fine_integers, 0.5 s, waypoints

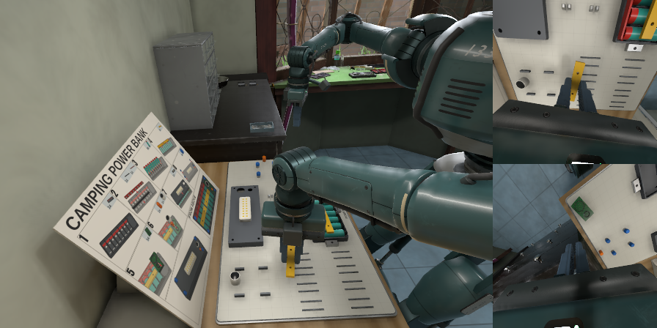R 353 -312 137, 0 0 -100, 35 94 0, 6. L 454 174 55, 1 0 -100, -98 19 -1, 15. Base. Camera 530 539 499, 0 -86 -52, -100 3 -5
35277,-31224,13706,-5615,-30898,-65,582,45393,17364,5462,-19937,24220,-65,1471,0,0,0

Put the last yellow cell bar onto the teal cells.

35273,-31233,13675,-5615,-30899,-67,791,36833,1072,5720,-21650,22821,-116,0,-6,-3,0
